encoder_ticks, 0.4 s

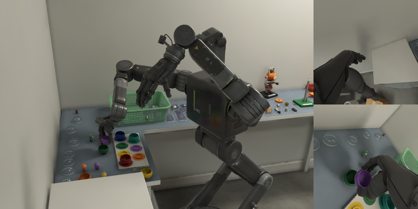R joints 102 49 -115 109 -112 101 -36, 446 -325 84, 0 0 -100, 11 -99 0, 49, tips 15 12 124, 24 76 125, 6 77 125, -10 40 60, -21 40 54. L joints 129 37 -73 81 86 -105 44, 484 198 516, 0 0 -100, -100 0 0, 96, tips 15 12 123, 21 -106 124, 4 -106 125, -13 -107 122, -28 -104 102. Torso joints 272. Base. Camera 1013 1034 952, -49 -76 -42, -84 54 0
3210,2603,742,3291,770,3201,1643,49,15,12,124,24,76,125,6,77,125,-10,40,60,-21,40,54,3511,2464,1216,2973,3029,848,2551,96,15,12,123,21,-106,124,4,-106,125,-13,-107,122,-28,-104,102,272,0,0,2048

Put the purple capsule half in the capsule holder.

3211,2629,722,3548,738,3242,1751,35,16,34,121,23,66,123,6,65,122,-10,41,56,-21,41,52,3511,2463,1216,2972,3029,848,2550,96,15,12,123,21,-106,124,4,-106,125,-13,-107,122,-28,-104,102,272,0,0,2048
